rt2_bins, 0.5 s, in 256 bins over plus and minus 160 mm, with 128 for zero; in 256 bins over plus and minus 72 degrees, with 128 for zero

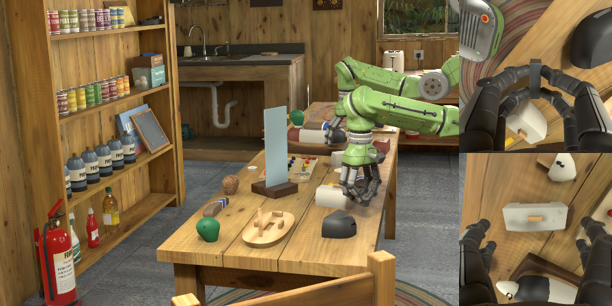R 418 -418 889, 0 0 -100, 99 14 0, 126, tips 18 -71 147, 18 71 147, -18 71 147, -18 -70 147. L 503 159 863, 1 0 -100, 91 42 0, 9, tips 18 12 145, 18 -13 146, -18 -13 146, -18 12 146. Base. Camera 858 1731 1375, -1 -97 -23, -100 2 -4

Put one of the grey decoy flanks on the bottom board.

0 128 128 128 128 128 128 1 128 128 128 128 128 128 128 128 128 128 128 128 128 128 133 128 128 128 255 128 128 128 128 128 128 128 128 128 128 128 128 128 128 128
